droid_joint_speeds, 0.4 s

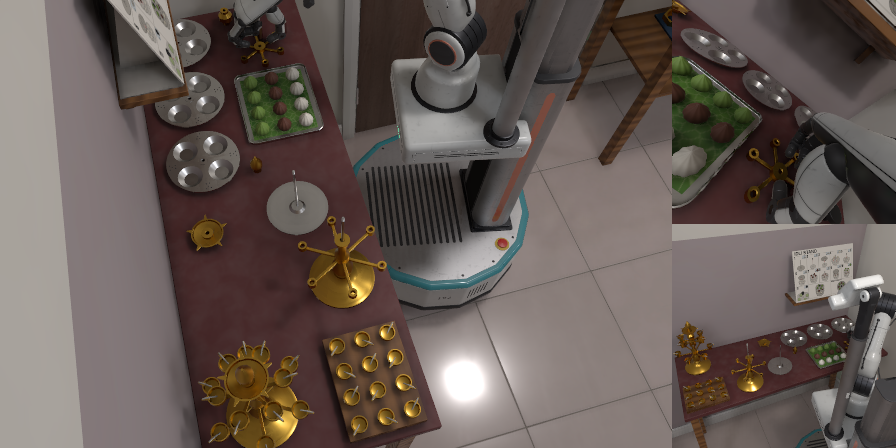R joints 39 19 122 60 37 -121, 542 -224 17, 4 0 -100, 97 24 4, 27, tips 23 33 155, 23 101 157, 9 62 105, -14 57 93, -30 55 85. Torso joints 453. Base. Camera 413 1077 1358, -3 -47 -88, -100 7 0

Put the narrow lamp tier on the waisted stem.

[0.00, 0.04, -0.01, 0.03, -0.01, -0.03, 0.80, 0.000, 0.000, 0.000, 0.000, 0.000, 0.000, 0.000, 0.000, 0.000, 0.000, 0.000, 0.000, 0.000, 0.000, 0.000, 0.000, 0.000, 0.000, 0.000]
